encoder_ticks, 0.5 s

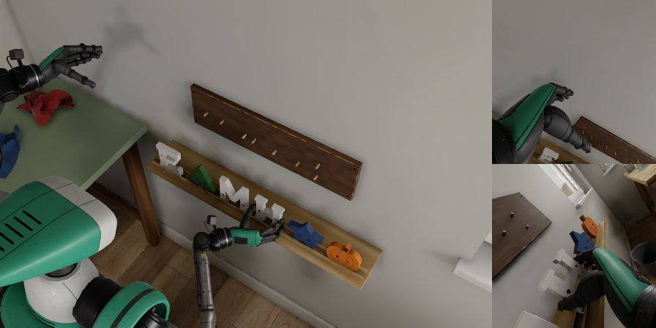R joints 28 23 -37 105 -55 -80 164, 616 -226 57, 99 -2 -10, -2 -100 0, 89, tips 15 -4 125, 21 98 126, 4 100 125, -12 100 122, -28 95 107. L joints 91 63 -16 117 73 -80 98, 493 235 524, 56 -76 -34, -83 -55 -13, 96, tips 15 12 123, 21 -106 124, 4 -106 125, -13 -107 122, -28 -104 102. Torso joints 172. Base. Camera -155 -667 1428, 52 35 -78, 55 -83 0
2362,2315,1624,3241,1424,1136,3911,89,15,-4,125,21,98,126,4,100,125,-12,100,122,-28,95,107,3080,2767,1861,3376,2874,1133,3167,96,15,12,123,21,-106,124,4,-106,125,-13,-107,122,-28,-104,102,172,0,0,2048

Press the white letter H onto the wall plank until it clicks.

2361,2315,1624,3242,1424,1136,3911,65,15,16,126,21,89,127,4,94,125,-12,93,122,-27,95,107,3080,2767,1861,3376,2874,1133,3167,96,15,12,123,21,-106,124,4,-106,125,-13,-107,122,-28,-104,102,171,0,0,2048
